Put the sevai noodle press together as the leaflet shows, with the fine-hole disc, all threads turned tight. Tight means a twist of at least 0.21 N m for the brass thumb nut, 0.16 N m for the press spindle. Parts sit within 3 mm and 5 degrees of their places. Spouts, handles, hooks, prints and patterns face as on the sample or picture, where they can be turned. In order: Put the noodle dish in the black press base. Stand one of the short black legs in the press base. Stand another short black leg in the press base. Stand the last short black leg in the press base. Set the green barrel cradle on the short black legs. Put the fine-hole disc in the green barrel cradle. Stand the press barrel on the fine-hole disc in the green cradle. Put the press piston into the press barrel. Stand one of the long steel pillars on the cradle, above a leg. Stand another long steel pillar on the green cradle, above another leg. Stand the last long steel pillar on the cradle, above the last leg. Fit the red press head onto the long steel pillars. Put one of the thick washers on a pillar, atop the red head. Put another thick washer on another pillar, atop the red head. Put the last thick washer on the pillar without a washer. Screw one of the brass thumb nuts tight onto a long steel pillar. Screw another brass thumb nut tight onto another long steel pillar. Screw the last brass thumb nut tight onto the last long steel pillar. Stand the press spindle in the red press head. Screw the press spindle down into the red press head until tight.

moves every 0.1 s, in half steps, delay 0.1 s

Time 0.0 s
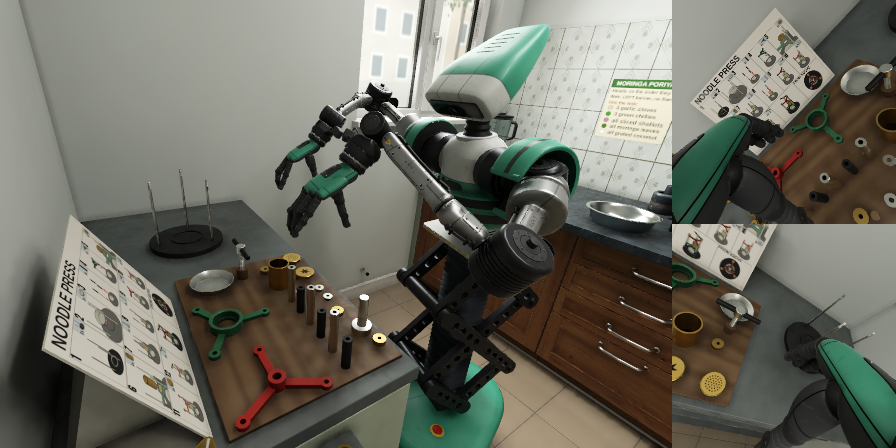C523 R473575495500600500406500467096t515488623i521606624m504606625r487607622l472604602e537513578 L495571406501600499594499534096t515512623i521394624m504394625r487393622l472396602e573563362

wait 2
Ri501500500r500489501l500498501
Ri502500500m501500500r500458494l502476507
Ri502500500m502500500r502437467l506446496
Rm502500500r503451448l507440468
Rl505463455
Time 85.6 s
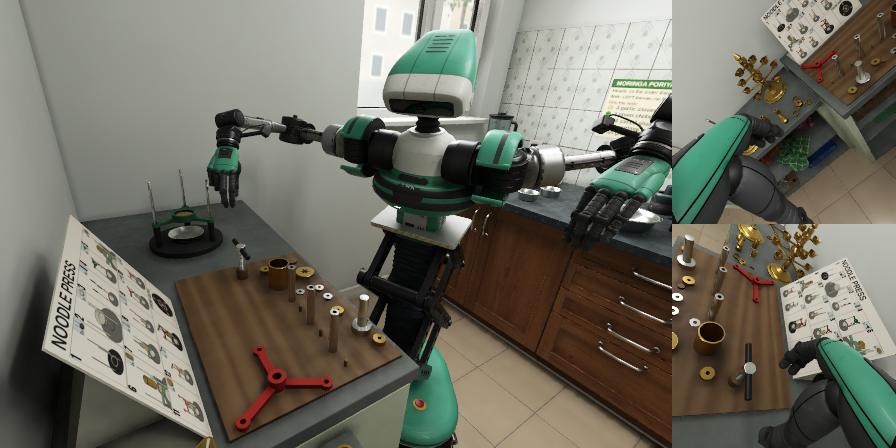C523 R434581463500600501508501400072t515503625i524590625m506590626r490540566l478539560e460545563 L612556375501600500590499543096t515512623i521394624m504394625r487393622l472396602e681532447

R589540440500484500500
R588542441500486500500
R584550442497486499500
R579560446497488499500
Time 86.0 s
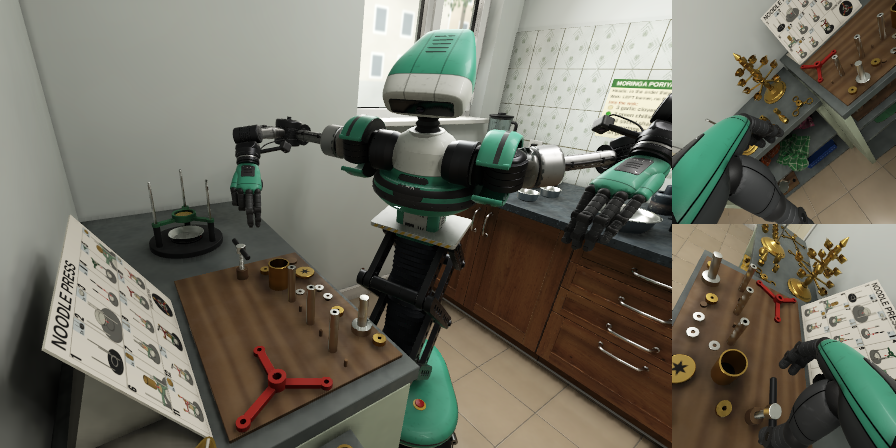C523 R452590451500600501518501402072t515503625i524590625m506590626r490540566l478539560e455547555 L612556375501600500590499543096t515512623i521394624m504394625r487393622l472396602e681532447

R566576456500490500500
R551584467500492500500
R531574480498494501500
R514556492
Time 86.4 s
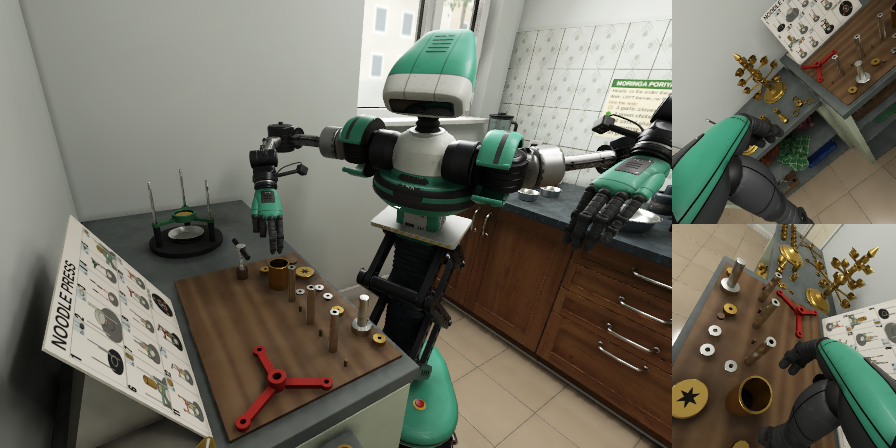C523 R464605443500600501525501403072t515503625i524590625m506590626r490540566l478539560e451551548 L612556375501600500590499543096t515512623i521394624m504394625r487393622l472396602e681532447

R504530498
hold
hold
hold
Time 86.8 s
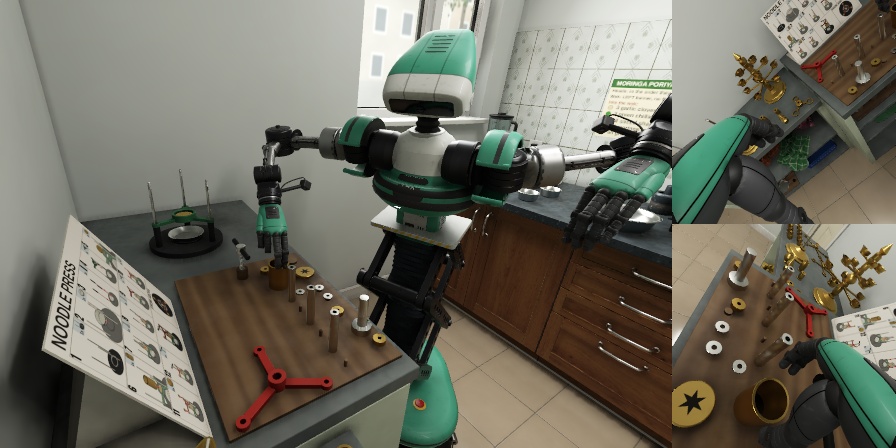C523 R465611442500600500526500403072t515503625i524590625m506590626r490540566l478539560e451552547 L612556375501600500590499543096t515512623i521394624m504394625r487393622l472396602e681532447

hold
hold
R498498501
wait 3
R500514500
R500528500t500502500i500496500m500497500
R500538500t500508500i500491500m500492500
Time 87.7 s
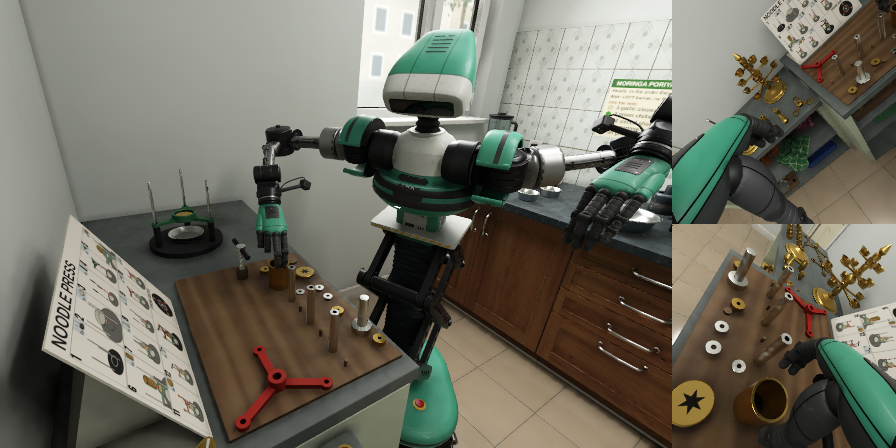C523 R465612442500600500526501403072t515503625i524590625m506590626r490540566l478539560e451553547 L612556375501600500590499543096t515512623i521394624m504394625r487393622l472396602e681532447

R500534500t500511500i500487500m500488500
R500522500t500511500i500488500m500488500
Rt500510500i500495500m500494500
Rt500499500i499500500m500499500
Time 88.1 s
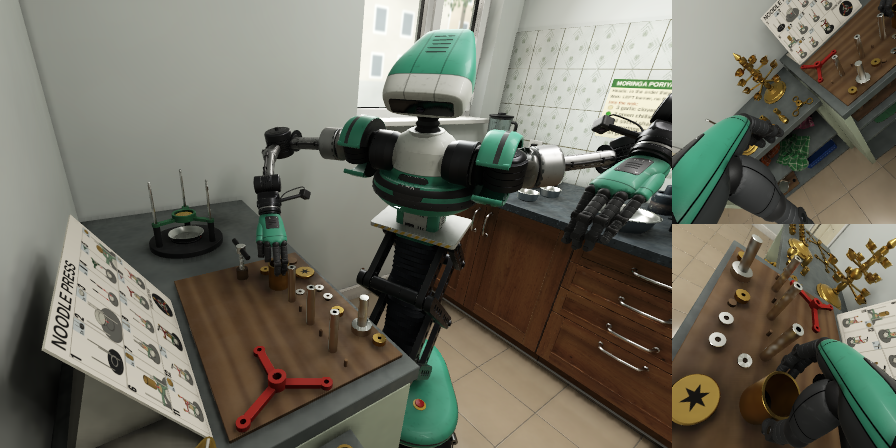C523 R465618442500600500526501403052t515512625i524578625m506579626r490540566l478539560e451554547 L612556375501600500590499543096t515512623i521394624m504394625r487393622l472396602e681532447

Rt501509499i499496499m500496498r500500499l500501499
Rt502519497i499490499m500491497r500500497l501500497
Rt502526495i499487498m499488496l501500497
Ri499487498r500500497l501501497
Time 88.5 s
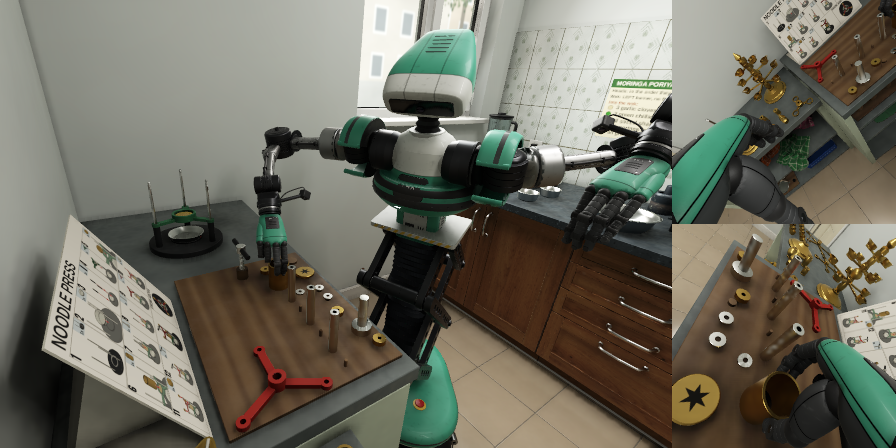C523 R465618442500600500526501403049t515513624i524578625m506577625r490540564l479539558e451554547 L612556375501600500590499543096t515512623i521394624m504394625r487393622l472396602e681532447

Rt502527495i498484498m500486497r500500497l501501497
hold
R500496500r500500497l500500498
R500490500
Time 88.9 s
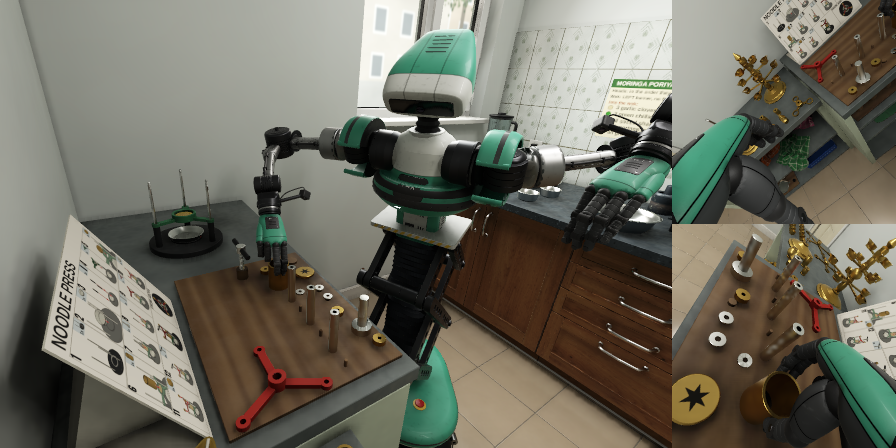C523 R465618442500600500526501403048t514513624i524577626m506576625r490540561l479540555e451554547 L612556375501600500590499543096t515512623i521394624m504394625r487393622l472396602e681532447

R500470500t502525495i499487497m499488496r500501497l500500498
R502440499t502524496m499489497l500501498
R497412503t502522496i499488498r500501498
R491392508m500490497r500501499l500501499
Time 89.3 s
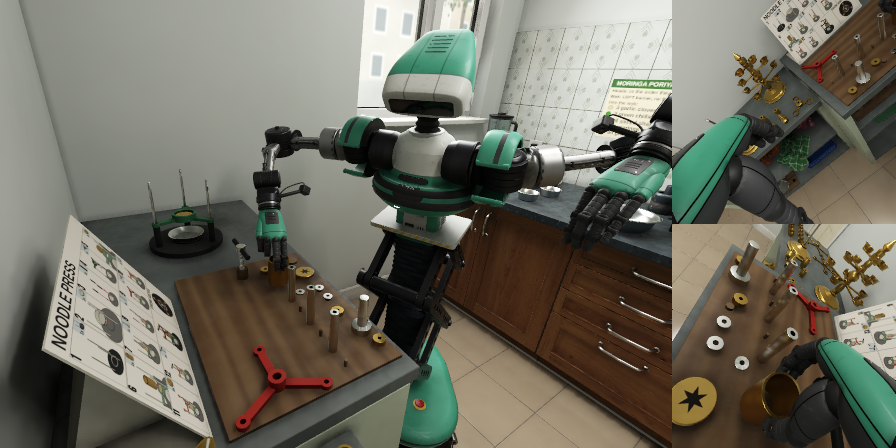C523 R465610442500600500526500403049t514513625i524577625m506576625r490541558l478541552e452552548 L612556375501600500590499543096t515512623i521394624m504394625r487393622l472396602e681532447

R471388519500504500500r500501499l500501499
R451396532502506499500
R430410545502508499500
R419424554500508500500t502523496r500501499
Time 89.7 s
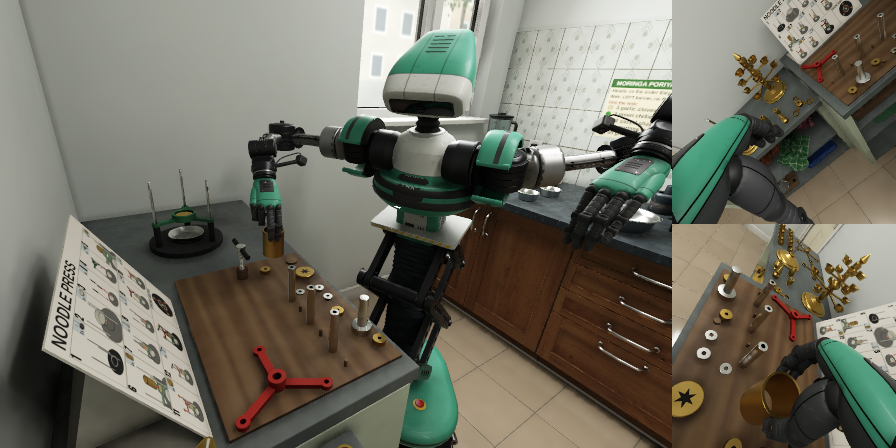C523 R460592445500600500524500403049t515513624i524577626m506576625r490542557l478542551e453548552 L612556375501600500590499543096t515512623i521394624m504394625r487393622l472396602e681532447

R414434559500510500500
R411440560500510500500
R411442560500510500500
R409444561502510499500e509500516
